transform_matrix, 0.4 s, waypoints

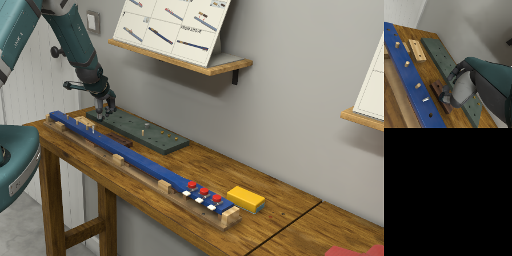R 236 567 955, 0 3 -100, 33 94 3, 8, tips 18 31 106, 18 63 108, 7 44 74. Base. Camera 486 -856 1547, 3 92 -39, 100 -1 5
matrix: -0.943 0.332 0.003 0.236 0.332 0.943 0.035 0.567 0.009 0.034 -0.999 0.955; gripper: 0.008; thumb: 0.018 0.031 0.106; index: 0.018 0.063 0.108; middle: 0.007 0.044 0.074
base: 0.000 0.000 0.000

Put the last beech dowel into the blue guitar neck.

matrix: -0.875 0.484 -0.003 0.367 0.484 0.875 0.004 0.591 0.005 0.002 -1.000 0.911; thumb: 0.018 0.030 0.106; index: 0.018 0.062 0.108
